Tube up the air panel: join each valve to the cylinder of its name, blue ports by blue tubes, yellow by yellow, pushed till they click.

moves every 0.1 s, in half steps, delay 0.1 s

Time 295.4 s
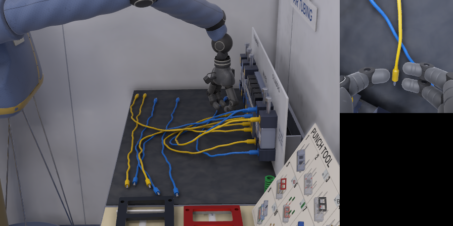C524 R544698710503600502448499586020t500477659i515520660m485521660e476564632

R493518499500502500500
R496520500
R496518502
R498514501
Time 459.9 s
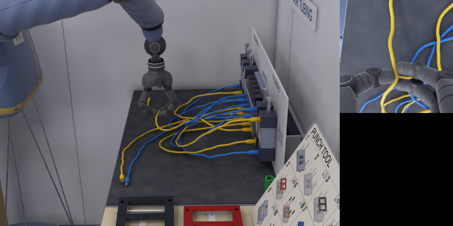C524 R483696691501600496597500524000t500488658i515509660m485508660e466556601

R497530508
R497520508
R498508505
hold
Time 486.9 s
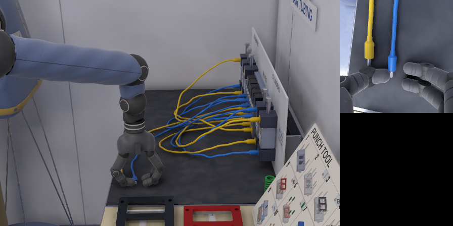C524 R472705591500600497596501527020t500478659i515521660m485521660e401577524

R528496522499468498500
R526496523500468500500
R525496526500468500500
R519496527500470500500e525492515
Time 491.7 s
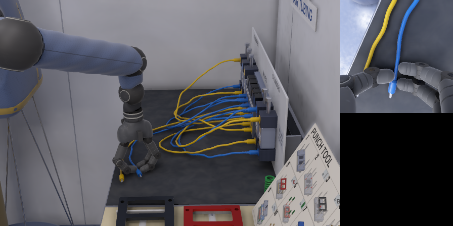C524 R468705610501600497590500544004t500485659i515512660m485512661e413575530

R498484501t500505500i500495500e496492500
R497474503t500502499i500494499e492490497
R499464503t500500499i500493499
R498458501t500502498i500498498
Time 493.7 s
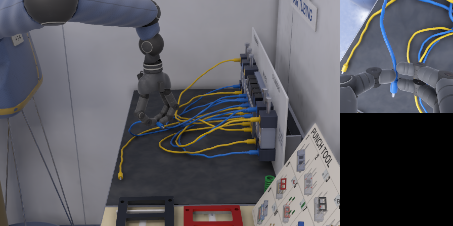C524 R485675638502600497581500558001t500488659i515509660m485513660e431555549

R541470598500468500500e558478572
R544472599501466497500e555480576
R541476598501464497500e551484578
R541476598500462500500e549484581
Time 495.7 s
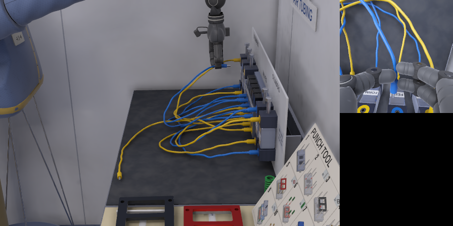C524 R541663735503600500499500600000t500488659i515509660m485513660e471546650

R531502510
R522502505
hold
R501498502
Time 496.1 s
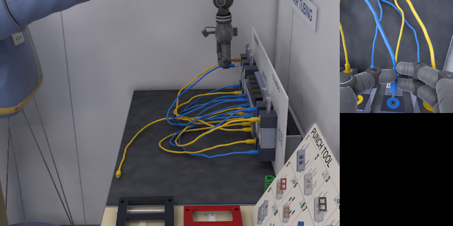C524 R548664737503600500499500600000t500488659i515509660m485513660e472550658

hold
hold
R497498503
hold
R497498503
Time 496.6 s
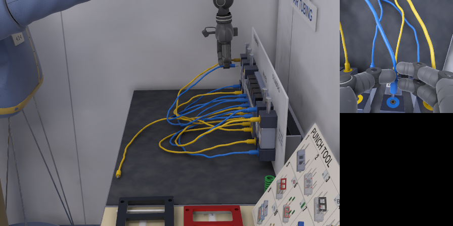C524 R548664737504600500499500600000t500488658i515509660m485513660e472550658

R497498503
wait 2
R503496501500498500500
R509494500500496500500
R510494502500496500500
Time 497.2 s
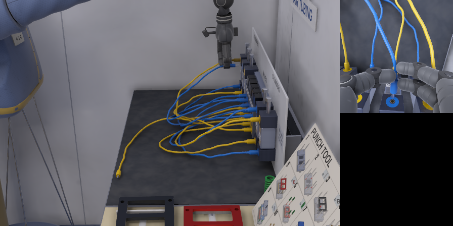C524 R549664737504600500498500600000t500488658i515509660m485513660e472550658

R508496503
R507500501
R504504500
R505504502
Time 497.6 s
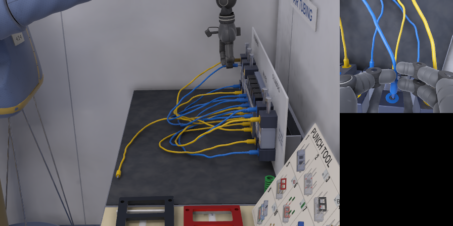C524 R551664737504600500497500600000t500488658i515509660m485513660e473550659

R505502502
R505498502
R503496503
hold
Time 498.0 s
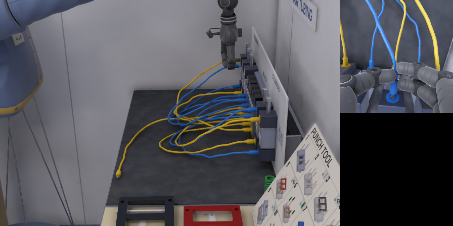C524 R553665737504600500497500600000t500488658i515509660m485513660e473551660

hold
hold
R504496500t500506497i500494498m500495498
R510494498t500510494i500491495m500492496
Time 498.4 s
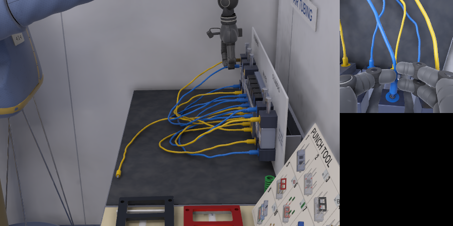C524 R553665737504600500497500600000t500488658i515509660m485513660e473552661

R513496499t500513492i500489493m500490494
R515496500m500489494
R513498500i500490494
R515496500
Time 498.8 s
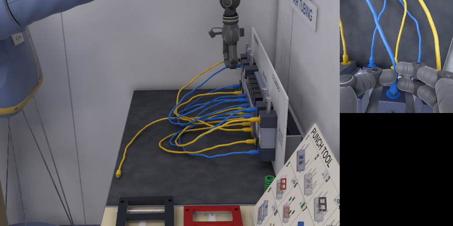C524 R555665737504600500497500600000t500490658i515508660m485513660e473552662

R519496498
R523498498
R523498498
hold
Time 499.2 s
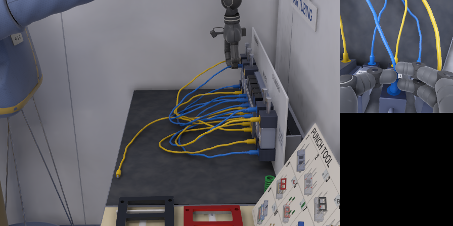C524 R556665737504600500497500600000t500489658i515508660m485512659e473553663

hold
R511498499
R503498501
R496498502
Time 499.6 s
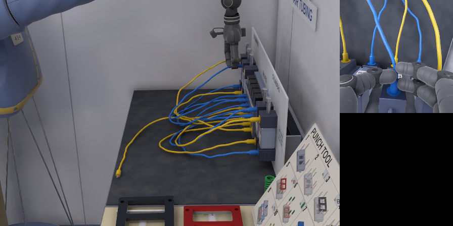C524 R556665737504600500497500600000t500489658i515508660m485512659e473553663

R493498503
hold
R495496503
hold
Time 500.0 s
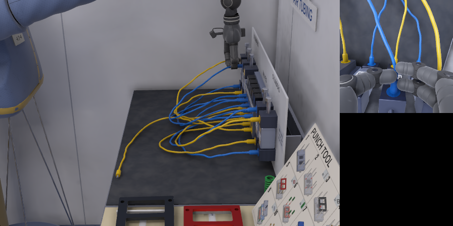C524 R555665737504600500497500600000t500489658i515508660m485512659e473553662

Rt500511494i500491495m500491496
Rt500509495i500492496m500493497
R496498502t500504497i500497497m500496498
R499498503t500495499i500506499m500503499
R499496503t500489501i500512499m500508500e500504513
R496492502t500489501i500512500m500509500e498500510
R483484497t500492501m500507501e497492495
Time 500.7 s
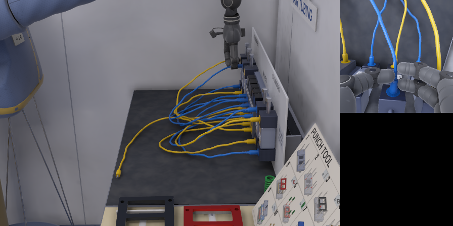C524 R555665737504600500497500600011t500482658i515515659m485517659e473552663

R471476489t500497500m500503501
R457472474m500500501
R446474459
R437478441501504502500t500501500
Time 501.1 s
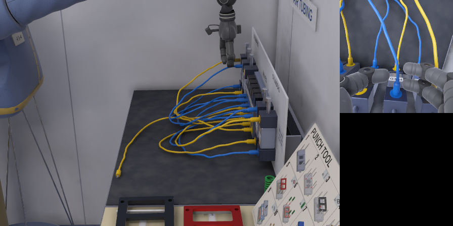C524 R550661734504600500497500600021t500477659i515521660m485521660e472547656

R430484431501508502500
R429494423501518502500e489486399
R431498422499526503500
R432502424499532503500
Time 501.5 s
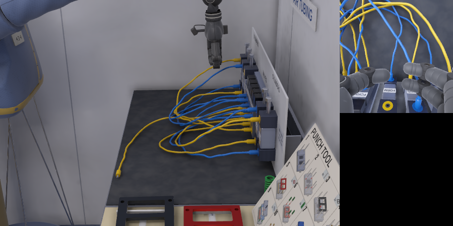C524 R536658720504600500504499600020t500478659i515521660m485521660e469542634

R433508423501534502500
R436510424501536502500e483510411
R441510426499536503500e474488430
R444510431499536503500e471478443
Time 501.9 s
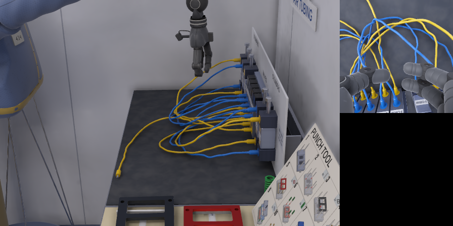C524 R522659703504600500529499596020t500478659i515521660m485521660e464542612

R446510435499536503500e475496437
R446510435498536501500e477508431
R447514434500536500500e476514429
R450514435501536502500
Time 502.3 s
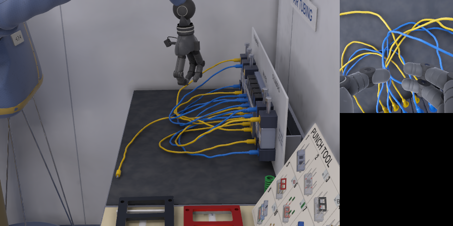C524 R508662685504600498557499582020t500478659i515521660m485521660e456540594

R451514437499536503500
R451514437499536503500
R451514437500534500500
R450516435500534500500e467518434
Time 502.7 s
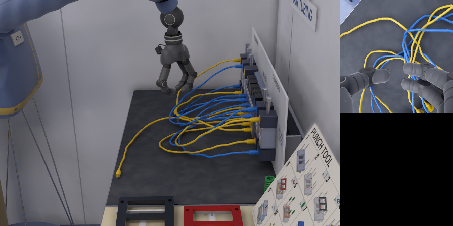C524 R499665673503600498575500566020t500478659i515521660m485521660e452543582

R450518435498536501500e467518438
R450518435499536503500e464522437
R449522433501536502500e458524433
R448522430500536500500
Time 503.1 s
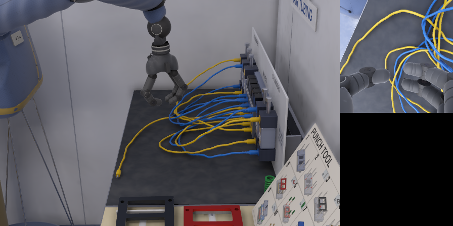C524 R488670658502600497590500544020t500478659i515521660m485521660e444547568

R445524429500534500500
R443526425498534501500
R441530421498534501500e442536428
R442532423498532501500e438538427
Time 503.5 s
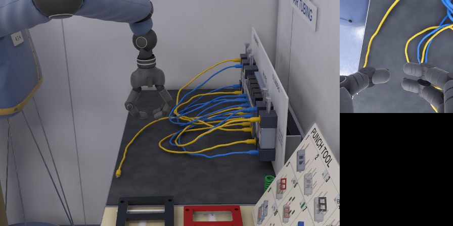C524 R477675642501600497598499518020t500478659i515521660m485521660e433553552

R442534423500528500500e433542432
R442540423500516500500e427540433
R446542426e427544437
R454540438498500501500
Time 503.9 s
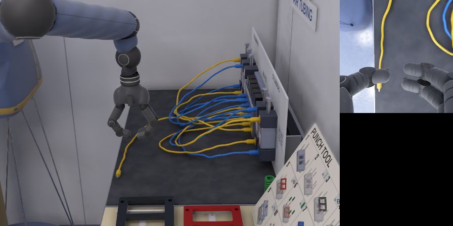C524 R463685622501600497600499499020t500478659i515521660m485521660e413564534

R461538450
R472534464
R480530476
R487524486
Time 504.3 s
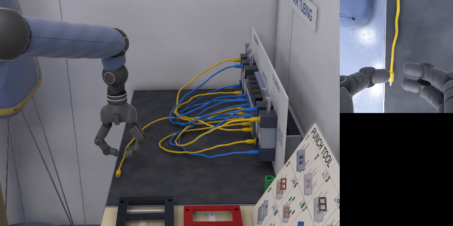C524 R455694612500600497600500499020t500478659i515521660m485521660e405571527

R493518494e491526491
R497508499
hold
hold
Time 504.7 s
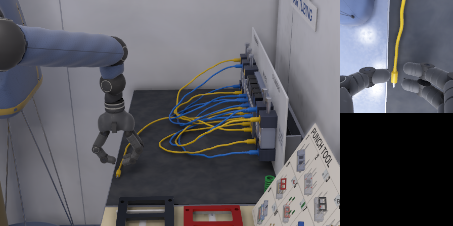C524 R454697610500600497600500499020t500478659i515521660m485521660e404574526

hold
hold
hold
R500496500
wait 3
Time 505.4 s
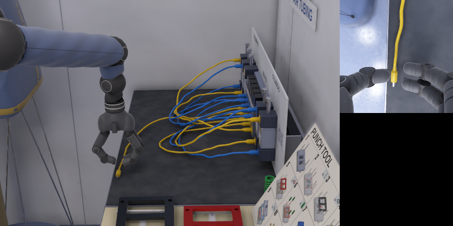C524 R454697610500600497600500499020t500478659i515521660m485521660e404574526

R498506505
R498516505
R499524503
R499524503
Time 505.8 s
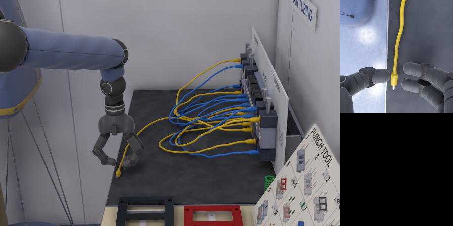C524 R454700610500600496600500499020t500478659i515521660m485521660e405575526

R499522503
R499518503500498500500
hold
R496500502500500500500
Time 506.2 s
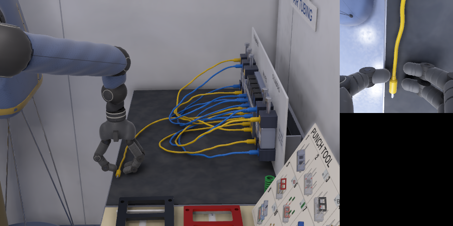C524 R455705611500600496600500500020t500478659i515521659m485521660e407577527

hold
Ri500500501
Rt500504500i500496501m500495500
R499500503
R497502503t500504500i500495500m500494499
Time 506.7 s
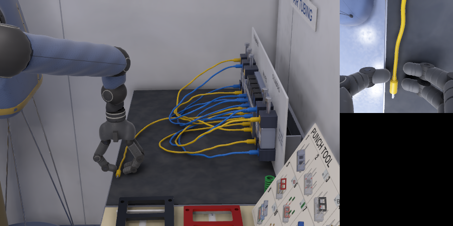C524 R454705611500600497600500499019t500479659i515520660m485520660e407578527

Rt500503500i500495500m500494499
R496502502m500495500
Rt500503500i500496501m500495500
R498500501t500503500i500496501m500499500
